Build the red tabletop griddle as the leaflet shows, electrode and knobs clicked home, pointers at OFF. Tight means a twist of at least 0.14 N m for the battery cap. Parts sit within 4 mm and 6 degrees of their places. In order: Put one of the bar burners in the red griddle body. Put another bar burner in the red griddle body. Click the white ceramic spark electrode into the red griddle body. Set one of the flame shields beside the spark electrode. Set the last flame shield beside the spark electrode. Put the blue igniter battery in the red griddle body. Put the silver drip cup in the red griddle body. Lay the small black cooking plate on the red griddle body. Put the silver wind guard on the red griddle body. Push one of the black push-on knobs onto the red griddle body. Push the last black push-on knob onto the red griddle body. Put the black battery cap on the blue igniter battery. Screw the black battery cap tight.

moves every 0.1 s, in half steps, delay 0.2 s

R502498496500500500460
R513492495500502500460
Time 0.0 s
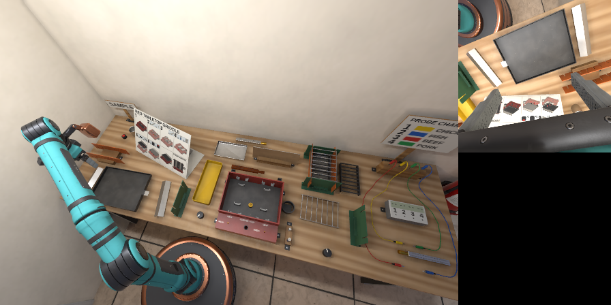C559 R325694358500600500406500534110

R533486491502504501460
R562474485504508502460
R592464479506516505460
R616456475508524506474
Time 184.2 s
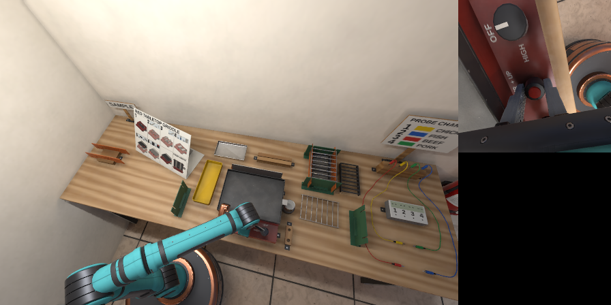C559 R504761300499600501461500408029

R497498501497654501500
R497498501498654499500
R497498501500654500500
R499498502500652500500
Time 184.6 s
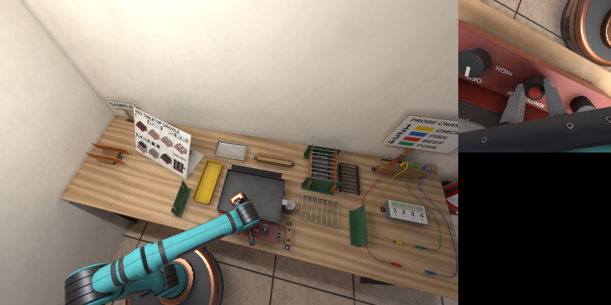C559 R504761300499600500406499465029

R499498502500652500500
R499498502500652500500
R500498500500652500500
R500498500500654500500
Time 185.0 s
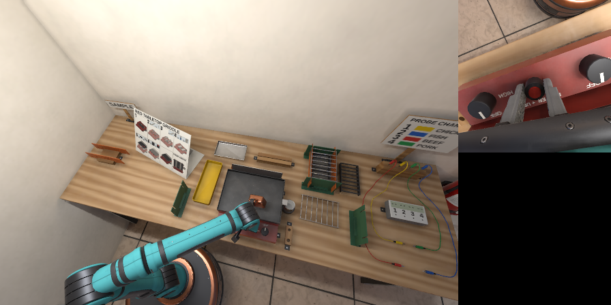C559 R504761300499600500410499544029

R500498500500654500500
R500498500500654500500
R500498500498652499500
R500498500498652499500
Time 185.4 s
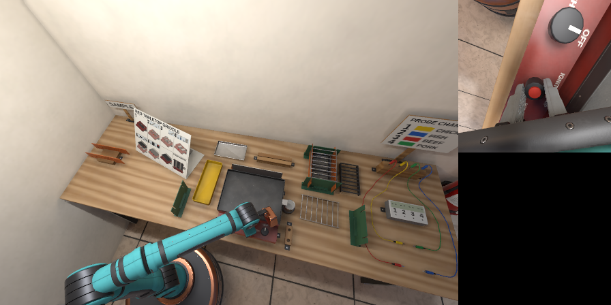C559 R504761300499600500471499596029

R500498500498652499500
R500498500497654501500
R501500498499654502500
R501500498499654502500
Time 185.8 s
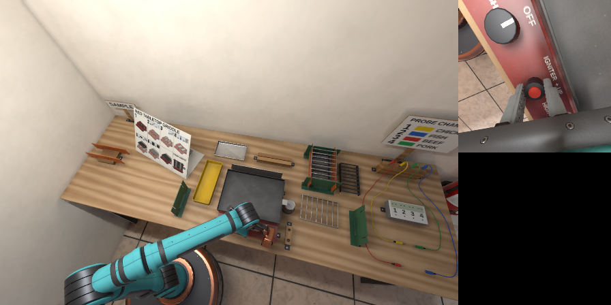C559 R504761300500600501550500587029

R501500498499652502500
R499500497499652502500
R499500497499652502500
R499500497498652504500
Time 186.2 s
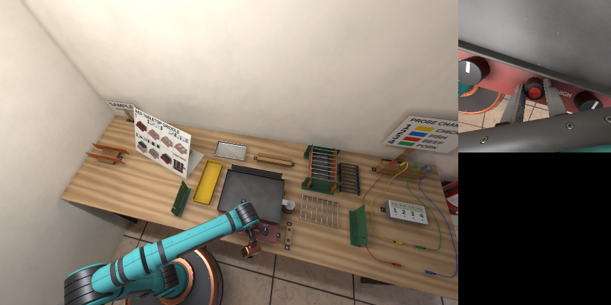C559 R504761300500600501595500532029

R499500497498646504500
R498500499498608504500
R498500499501564503500
hold
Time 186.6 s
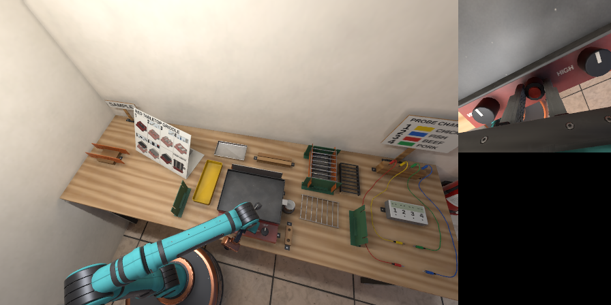C559 R504761300500600500583500445029

hold
hold
hold
R498498499502500501510
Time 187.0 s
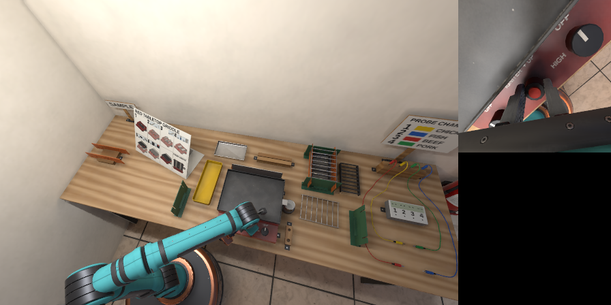C559 R504761300500600500565500424029

R498496499502492501507
R498496499502454501500
R496496498500410500500
R496496498501374498500
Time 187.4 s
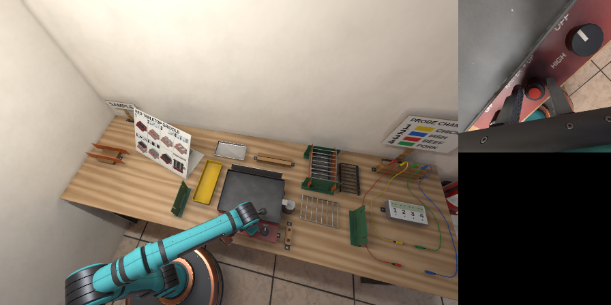C559 R504761300499600500565501424036

R496498498501356498500
R498498499501350498500
R498498499501348498500
R498498499501346498500
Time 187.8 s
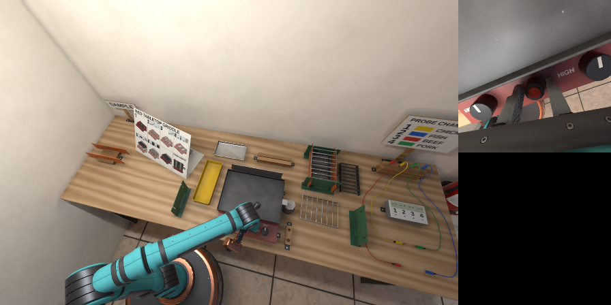C559 R504761300499600500595501469036

R498496499501346498500
R496496498501346498500
R496496498501348498500
R496498498501348498500
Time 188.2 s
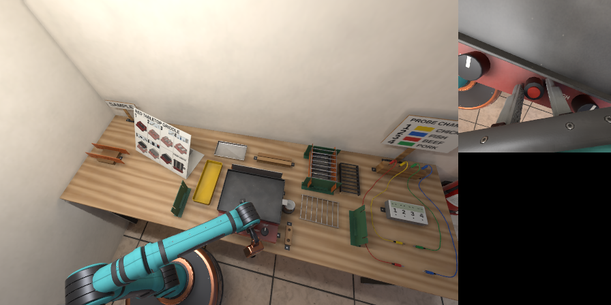C559 R504761300499600501587500549036

R498498499501348498500
R498498499501348498500
R498498499500348500500
R498498499502348501500
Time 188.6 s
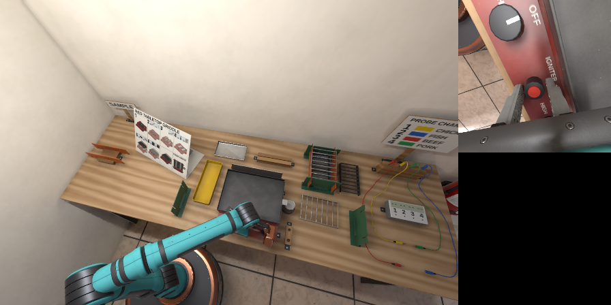C559 R504761300499600500524500597036

R498498499502348501500
R498496499503348499500
R497496496503348499500
R497496496503348499500
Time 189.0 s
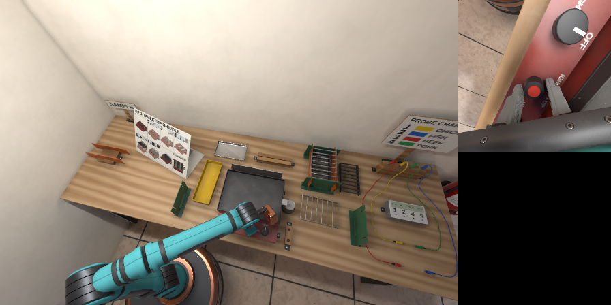C559 R504761300499600500446500584036

R496498498503348499500
R498498499500348500500
R498498499500348500500
R498498499500346500500
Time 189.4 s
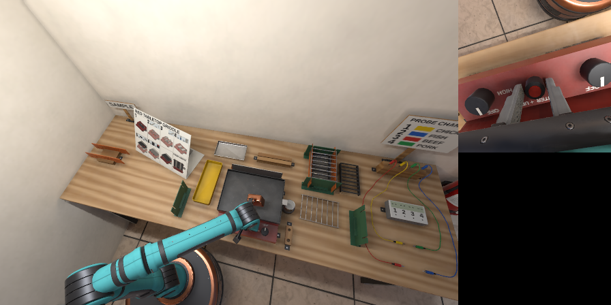C559 R504761300499600500402499518036

R498498499502346501500
R498498499502348501500
R498496499502348501500
R498496499501348498500
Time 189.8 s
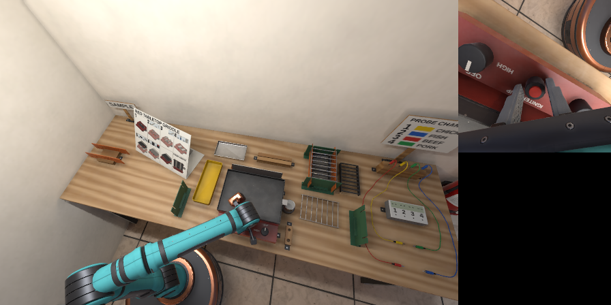C559 R504761300499600500420500440036

R498496499501354498500
R496498498501392498500
hold
hold
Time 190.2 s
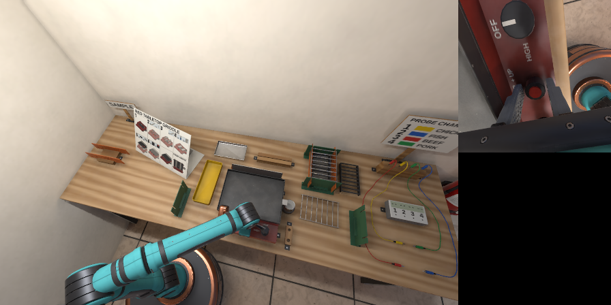C559 R504761300500600501489501401036

hold
hold
hold
R498498499500500500464
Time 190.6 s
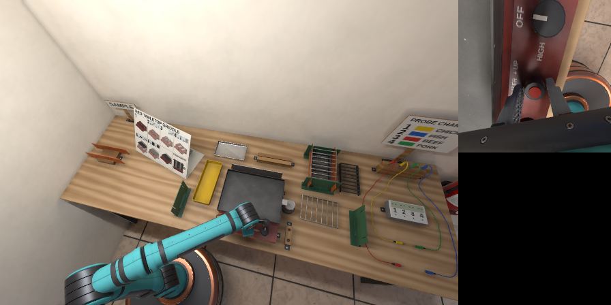C559 R504761300500600501516501401036

hold
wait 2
R498498499500508500500
R498498499500546500500
R498498499500590500500
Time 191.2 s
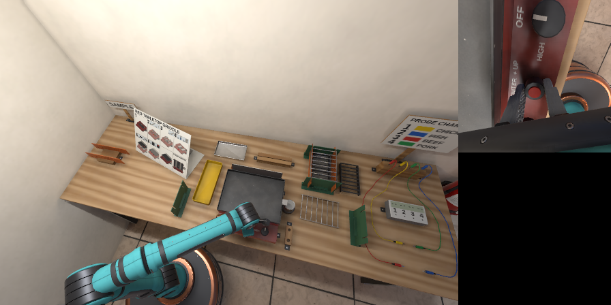C559 R504761300499600501516501401029

R498498499499626502500
R498498499499644502500
R498498499499650502500
R498498499497652501500
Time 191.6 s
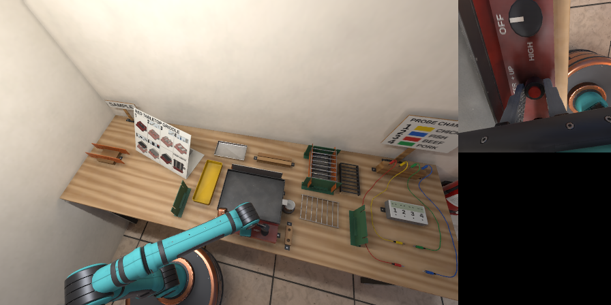C559 R504761300500600501480501402029

R498498499497652501500
R498498499497652501500
R498498499500652500500
R498498499500652500500
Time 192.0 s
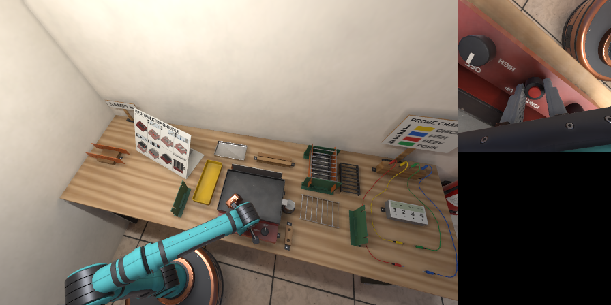C559 R504761300499600500416499446029

R498498499500652500500
R500498500500652500500
R500498500500652500500
R500498500499652502500
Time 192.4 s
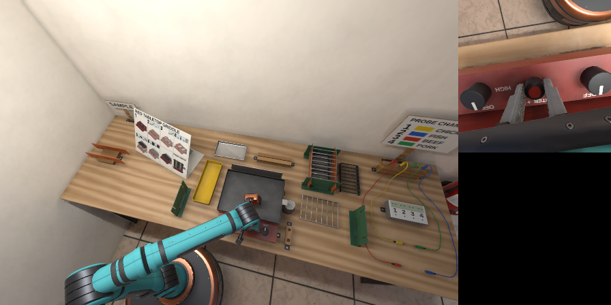C559 R504761300499600500403499525029

R500498500499652502500
R500498500499652502500
R500498500498654499500
R500500500498654499500
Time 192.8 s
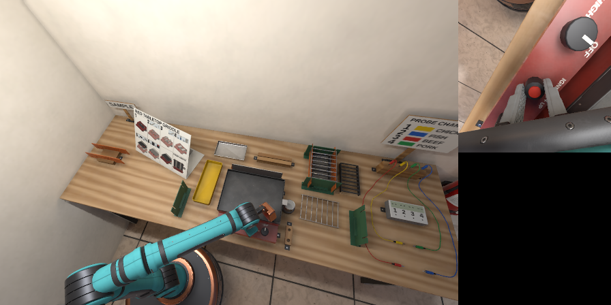C559 R504761300499600500443499582029

R500500500498654499500
R500500500498652499500
R500500500497652501500
R500500500497652501500
